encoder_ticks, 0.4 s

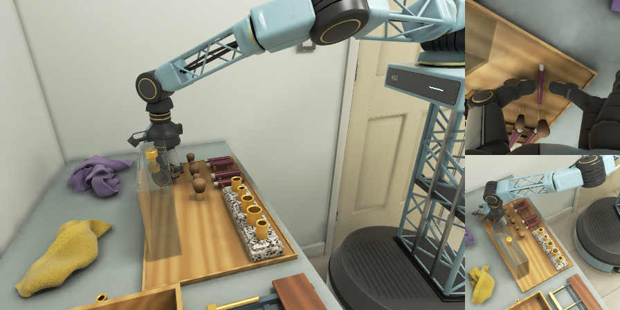R joints -34 82 -59 62 64 64 29, 926 105 26, 5 -7 -100, 65 -76 8, 21, tips 0 -24 158, 30 125 157, 0 21 160, -30 123 159. Torso joints 574. Base. Camera 697 876 417, 2 -92 -40, -100 -1 -4
1666,2980,1375,2751,2774,2772,2383,21,0,-24,158,30,125,157,0,21,160,-30,123,159,574,0,0,2048

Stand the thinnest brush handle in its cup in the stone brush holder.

1668,2986,1381,2750,2776,2764,2382,22,0,-24,158,30,124,157,0,21,160,-30,126,157,573,0,0,2048
